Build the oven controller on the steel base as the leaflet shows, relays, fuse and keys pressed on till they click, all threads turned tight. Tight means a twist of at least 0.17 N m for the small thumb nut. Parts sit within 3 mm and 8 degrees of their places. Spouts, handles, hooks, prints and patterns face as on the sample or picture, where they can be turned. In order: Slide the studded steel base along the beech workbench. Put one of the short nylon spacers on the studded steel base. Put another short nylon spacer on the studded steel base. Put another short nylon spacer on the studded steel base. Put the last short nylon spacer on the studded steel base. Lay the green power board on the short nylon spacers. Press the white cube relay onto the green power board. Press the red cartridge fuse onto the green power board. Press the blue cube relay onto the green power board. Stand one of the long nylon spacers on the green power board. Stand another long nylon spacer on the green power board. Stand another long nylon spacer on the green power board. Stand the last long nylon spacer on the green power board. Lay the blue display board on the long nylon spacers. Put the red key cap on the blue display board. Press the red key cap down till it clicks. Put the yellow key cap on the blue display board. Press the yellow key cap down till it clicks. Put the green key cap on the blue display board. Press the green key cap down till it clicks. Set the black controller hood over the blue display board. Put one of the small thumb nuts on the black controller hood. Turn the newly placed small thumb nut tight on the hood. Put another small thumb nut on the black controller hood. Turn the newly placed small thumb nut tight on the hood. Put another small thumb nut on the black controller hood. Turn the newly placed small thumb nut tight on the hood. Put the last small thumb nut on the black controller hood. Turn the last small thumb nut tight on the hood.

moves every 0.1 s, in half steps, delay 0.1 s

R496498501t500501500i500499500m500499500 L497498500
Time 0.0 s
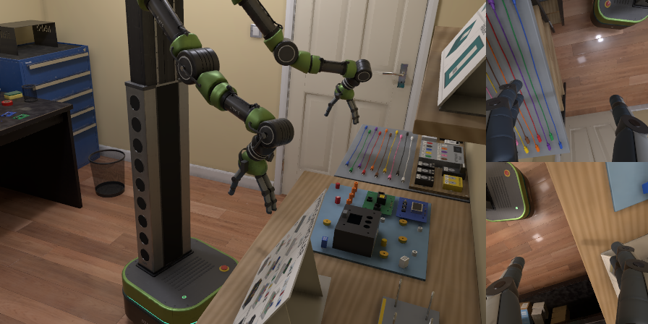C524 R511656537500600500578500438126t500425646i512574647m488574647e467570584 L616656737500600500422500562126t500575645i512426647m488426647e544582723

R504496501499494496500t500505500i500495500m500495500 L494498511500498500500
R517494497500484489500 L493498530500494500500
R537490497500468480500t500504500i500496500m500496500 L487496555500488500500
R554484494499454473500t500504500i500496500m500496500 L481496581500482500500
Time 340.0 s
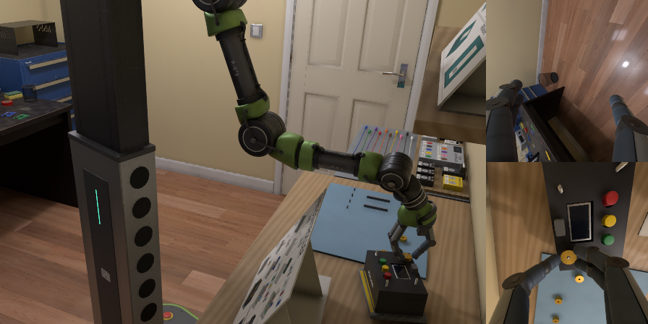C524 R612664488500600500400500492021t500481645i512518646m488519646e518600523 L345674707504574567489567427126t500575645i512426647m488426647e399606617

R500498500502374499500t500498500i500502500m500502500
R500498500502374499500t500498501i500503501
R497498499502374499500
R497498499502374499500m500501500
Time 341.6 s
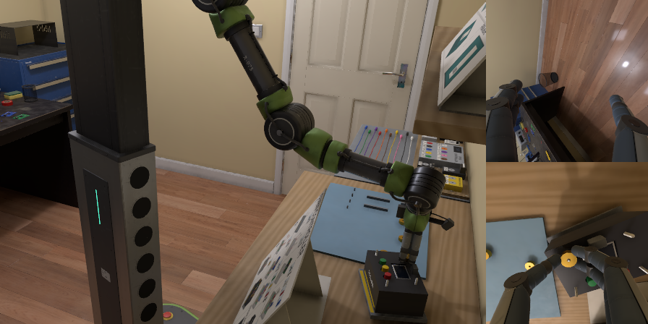C524 R612666488499600500446499416015t500484645i512515646m488517646e527594516 L345674707504574567489567427126t500575645i512426647m488426647e399606617

R499498498499626498500t500508497i500495498m500493498
R499498498499626498500
R497498499499626498500t500508497i500494498m500492498
R499498498499618498500t500506498i500495499m500494498
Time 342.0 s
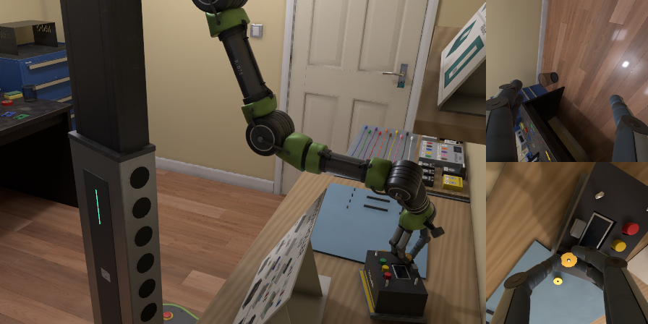C524 R612666488499600500403499476014t500484644i512515646m488517646e518599523 L346674707504574567489567427126t500575645i512426647m488426647e399606617

R500492500499582496500t500502499i500499499m500498499
R498488501497534499500t500499500i500501500m500501500
R498488501497470499500t500498500i500502500m500502500
R498492501498420501500t500497500i500503500m500504500
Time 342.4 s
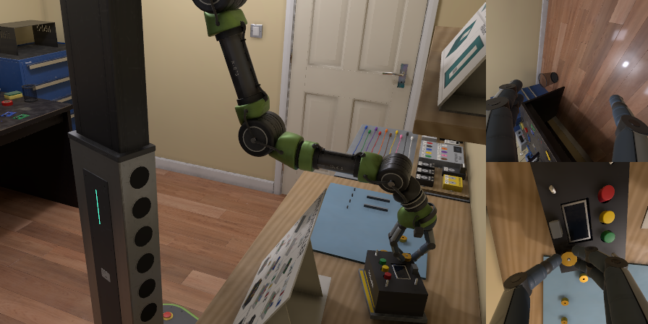C524 R612665487500600500402500518017t500483645i512517646m488518646e516601525 L346674707504574567489567427126t500575645i512426647m488426647e399606617

R498496501500388500500t500497500
R498498501500376500500m500502500
R500498500502374499500
R500498500502374499500t500499500i500502500
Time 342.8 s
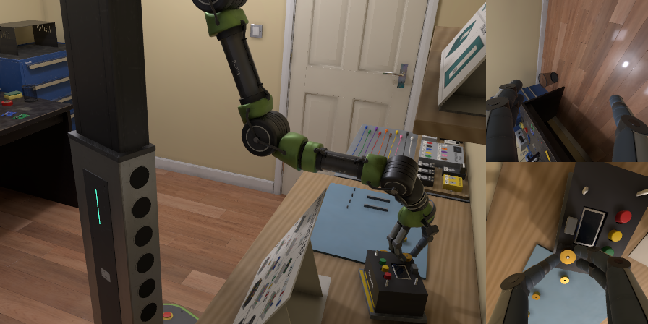C524 R611664488499600500410499457023t500480645i512519646m488521646e521598520 L345674707504574567489567427126t500575645i512426647m488426647e399606617

R500498500502374499500t500498500i500502500m500501500
R498498501502374499500i500502500
R497498499502374499500t500498500
R496498499502382499500t500503501i500497500m500496500
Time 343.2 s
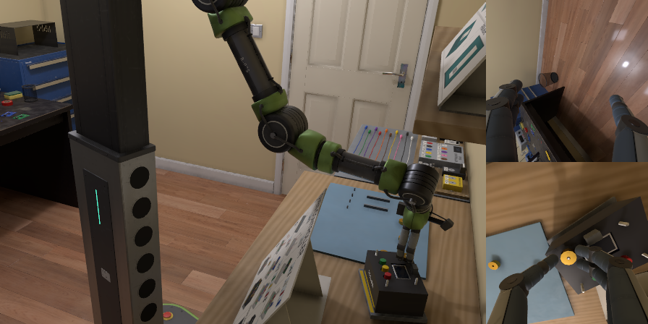C524 R611665488500600500464499407026t500478645i512521646m488522646e533590512 L346674707504574567489567427126t500575645i512426647m488426647e399606617

R496502501502418499500t500503501i500496500
R497506503t500504500m500496500
R499506503t500505500i500496500m500496500
R498502501500506500500t500502499i500499500m500499500
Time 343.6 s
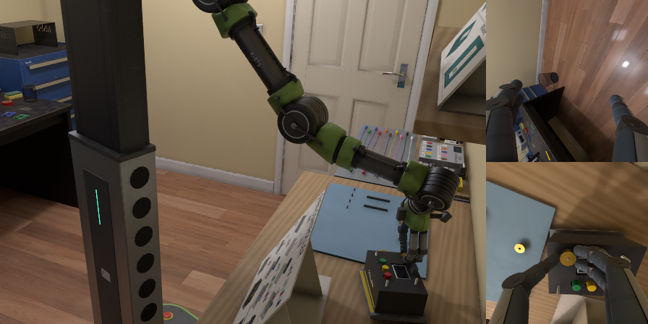C524 R611666488500600501509501400020t500481645i512518646m488518646e540584510 L346674707504574567489567427126t500575645i512426647m488426647e399606617

R498500501498542501500t500504498i500498499m500497499
R499500498498582501500t500504498i500498499m500496498
R500500500500612500500t500505498i500497499m500495498
R499498498499624498500t500506498i500497499m500494498
